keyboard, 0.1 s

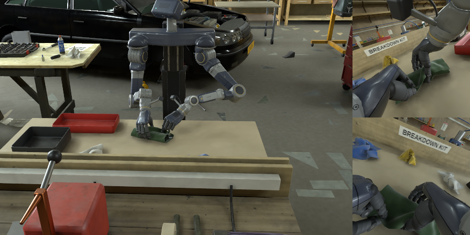R -151 902 1696, 27 95 -16, -32 -7 -95, 58, tips 13 0 124, 21 73 125, 4 74 126, -13 74 122, -28 77 110. L -81 897 1729, -48 87 -10, 45 34 82, 0, tips 14 -40 125, 17 -52 126, 6 -45 63, -10 -43 56, -22 -42 51. Base. Camera 1744, 0 43 90, 100 1 0

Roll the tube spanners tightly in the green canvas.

R> x3 L> d1 f1
